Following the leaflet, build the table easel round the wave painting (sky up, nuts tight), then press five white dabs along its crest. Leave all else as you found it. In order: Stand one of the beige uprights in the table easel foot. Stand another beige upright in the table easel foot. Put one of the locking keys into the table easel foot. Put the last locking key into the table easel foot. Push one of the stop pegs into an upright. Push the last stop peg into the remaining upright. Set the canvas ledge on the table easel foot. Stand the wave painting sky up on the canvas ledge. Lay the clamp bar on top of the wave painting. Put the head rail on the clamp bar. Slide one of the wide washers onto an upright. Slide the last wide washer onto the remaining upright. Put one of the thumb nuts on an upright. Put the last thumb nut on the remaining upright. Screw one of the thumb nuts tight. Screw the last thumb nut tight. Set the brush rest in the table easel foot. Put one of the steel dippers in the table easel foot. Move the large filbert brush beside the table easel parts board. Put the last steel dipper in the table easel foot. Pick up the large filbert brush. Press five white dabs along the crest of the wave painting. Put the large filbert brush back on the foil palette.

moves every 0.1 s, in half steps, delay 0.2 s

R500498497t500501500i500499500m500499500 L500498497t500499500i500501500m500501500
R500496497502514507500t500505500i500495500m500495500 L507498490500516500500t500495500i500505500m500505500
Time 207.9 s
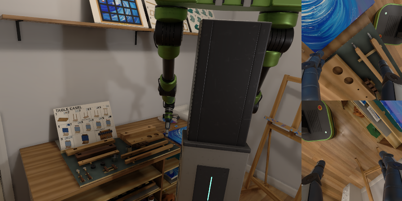C517 R648664578500600500512500599126t500425646i512574647m488574647e636576516 L541664602500600500488500401126t500575645i512426647m488426647e530567545

R500492500506536515500t500506500 L517502480500540497500t500494500i500506500m500506500
R501488498509556524500t500509500i500492500m500492500 L527504470498562496500t500494500i500503500m500503500
R501484498511566528500t500508502i500494501m500494501 L532504464498572496500t500491503i500507502m500507502
R502480494509568532500t500502500i500498500m500498500 L534502461497576498500t500497500i500504500m500504500
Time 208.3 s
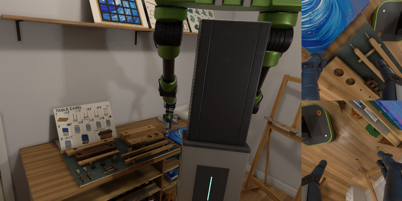C517 R648663578492600504532499595116t500433646i512566647m488566647e638577514 L544665600501600499466500406120t500568646i512431647m488431647e531568542

R502474494509570532500t500508499i500492499m500492499 L534500461495578496500t500490499i500511499m500511499
R502468491507568535500t500508499i500490499m500490499 L534498461494578498500i500509499m500509499
R502462491505568536500t500510499i500490499m500490499 L533494459494578498500t500491499i500510499m500510499
R504456488503566537500t500511500i500489500m500489500 L534490458493576500500t500489500i500511500m500511500
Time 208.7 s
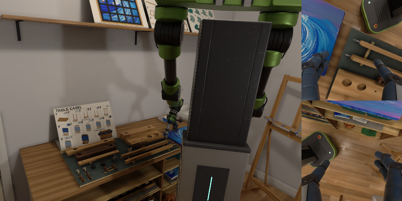C517 R648659577477596515567504575097t500442646i512557647m488557647e641579507 L550665593502600496428498430099t500558646i512443647m488443647e535572535

R506450485500566540500t500511500i500488500m500488500 L535484453492576501500t500494501i500504501m500504501
R509444482499564542500t500512500i500488500m500488500 L536480452489576502500t500486500i500510500m500510500
R509438477498564543500t500511500i500488500m500488500 L535474449489576502500t500495500i500506500m500506500
R513434475497562545500t500511500i500488500m500488500 L535470449489576502500t500490499i500511499m500511499
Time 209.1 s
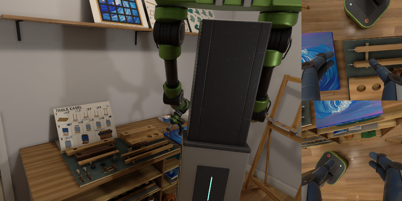C517 R649650576464590527587522545072t500455646i512544646m488544646e642582498 L556662586499599490405495468078t500547646i512452647m488452647e537576526

R515430474496560549500t500512500i500488500m500488500 L535466446489576504500t500490500i500512500m500512500
R517426470496558549500t500512500i500488500m500488500 L536462445488576506500t500488500i500512500m500512500
R518426469496556552500t500512500i500488500m500488500 L537460443488576506500t500488500i500512500m500512500
R518424469496556552500t500507500i500495500m500495500 L536458442488576506500t500488500i500512500m500512500
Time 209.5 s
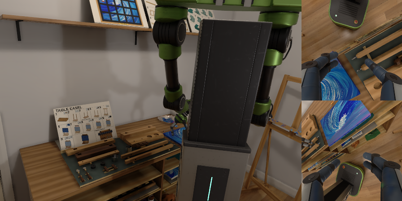C517 R651640572454580537589543516048t500467646i512532647m488532647e639583489 L561658578492599486400493507057t500537646i512463647m488463647e537580516

R518424469495556554500t500510497i500493498m500493498 L536458442487576508500t500495499i500503499m500503499
R519424467495554554500t500504500i500496500m500496500 L534456441487576508500t500488497i500509498m500509498
R521424465495554554500t500507498i500495499m500495499 L535454439487576508500t500496500i500504500m500504500
R522424467497554555500t500515495i500488497m500488497 L534454441487576508500t500496501
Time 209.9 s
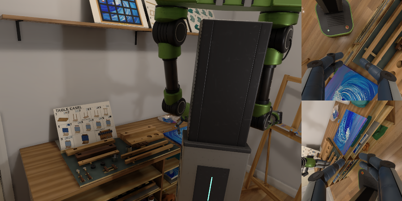C517 R655625567445564553569571486028t500478645i512523646m488523646e634584481 L568650568480597485417491554033t500524644i512474646m488474646e535582507

R522424467497554555500t500503500i500498500m500498500 L534454441487576508500i500503501m500503501
R522426467497552558500t500509497i500492498m500492498 L532454439487576508500t500495498i500504499m500504499
R523426465497550558500t500491503i500505502m500505502 L532454439488576509500t500484494i500513497m500513497
R519440471500540547500 L532454439488576509500t500496499i500502500m500502500
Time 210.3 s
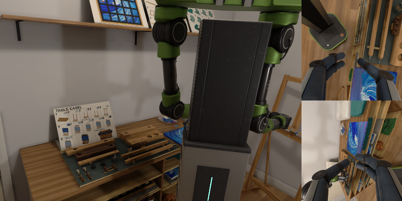C517 R659612562446548569536587467012t500487642i512516645m488516645e625584474 L574642558469595489448493585025t500520645i512478646m488478646e531584499

Rt500491503 L532454439488576509500t500494498i500505499m500505499
R503484492502512511500 L532452439488576509500t500510504i500495502m500495502
R500496497500504503500 L532452439488576509500
L524462451491560506500
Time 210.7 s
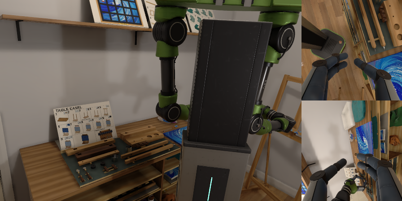C517 R661606559449539576516592464025t500478645i512521646m488521646e618584471 L579635549462592498485496599015t500514643i512483645m488483645e526584494

L513478470495536504500
L502492487t500501500
hold
hold
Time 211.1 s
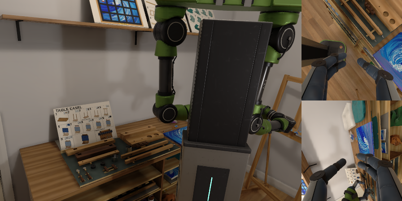C517 R662606559449539577515592463026t500478645i512521646m488521646e617584471 L582630543459591505512500599026t500522646i512479647m488479647e522585492

hold
hold
R497498498 L498498496
hold
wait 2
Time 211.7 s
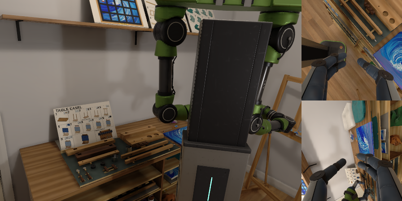C517 R661606559449539577516592463026t500478645i512521646m488521646e617584471 L582630543459591505512500599026t500522646i512479647m488479647e522585492

hold
B501500503
B503501512
B506502524
B510503536
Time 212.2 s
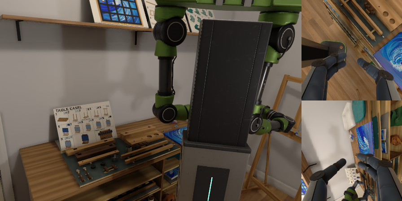C517 R659606561448539576516592464026t500478645i512521646m488521646e617584472 L580630544459591504510500600026t500522646i512479647m488479647e522585491

B513504546
R496500502 B515505556
B517506565
B519506572
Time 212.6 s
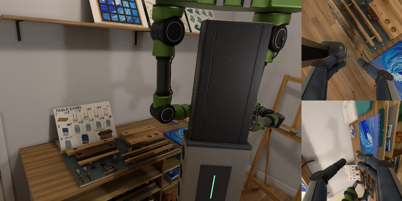C517 R646606576439539569520592466026t500478645i512521646m488521646e615584483 L570630549459591499498500600026t500522646i512479647m488479647e518585490

B520507577
B521507581
B522507582
B521507582
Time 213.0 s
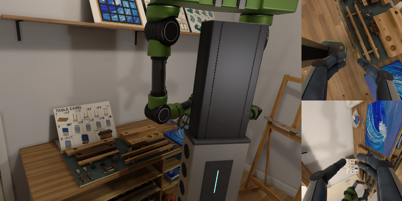C517 R614606600424539552528592472026t500478645i512521646m488521646e608584500 L546630555461591489473500596026t500522646i512479647m488479647e511585486

B521507579
B520507575
B518506568
B515506561
